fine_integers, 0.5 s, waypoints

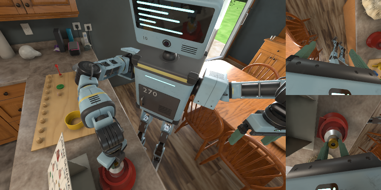R 503 -6 202, 1 1 -100, -100 6 0, 31. L 271 404 388, 0 0 -100, 49 -87 0, 110. Base. Camera 652 164 797, -66 -30 -69, -47 88 6
50314,-576,20163,-21522,22760,29,3127,27058,40363,38786,-30390,-7869,-59,11000,0,0,0

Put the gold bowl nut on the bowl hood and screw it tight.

50438,-673,20157,-19161,24784,19,4627,27110,40346,38788,-30387,-7869,-53,11000,-1,-1,0
